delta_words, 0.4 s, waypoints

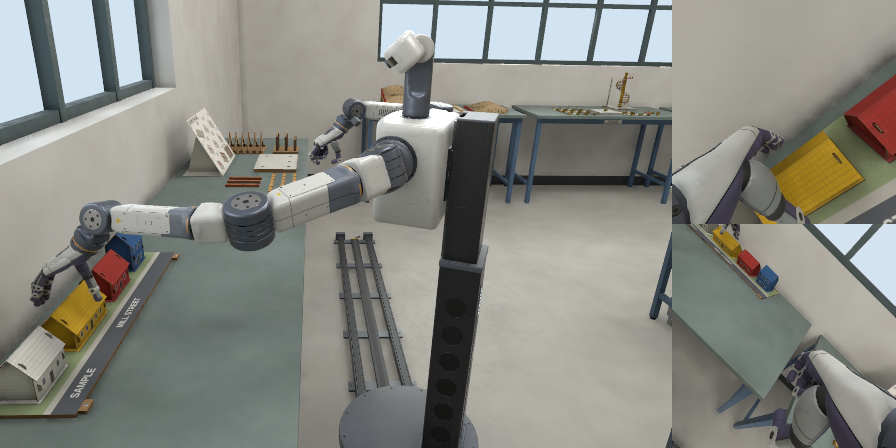R -29 459 1787, 1 100 0, -97 0 -22, 24, tips 16 19 106, 17 74 107, 6 43 74, -9 40 66, -21 39 59. L -589 578 1022, 0 100 -3, 100 0 3, 96, tips 15 12 123, 21 -106 124, 4 -107 125, -13 -107 121, -28 -104 102. Base. Camera 673, 1 36 93, 100 -2 0

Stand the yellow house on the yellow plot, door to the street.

R away 1 ccw 1 close 1t500500500i500500500m500500499r500500500l500500500 L right 34 up 75 near 13 tipaway 0t500500500i500499500m500499500r500500500l500500499 B500500500
